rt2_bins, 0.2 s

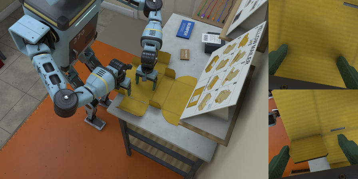R 384 -125 867, 0 -1 -100, 100 6 -1, 91. L 479 -11 836, 1 -18 -98, -100 -5 0, 95. Base. Camera 825 -666 1951, -29 45 -84, 87 49 -4

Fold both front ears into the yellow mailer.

0 134 128 137 128 128 128 46 128 128 128 128 128 128 33 128 128 128
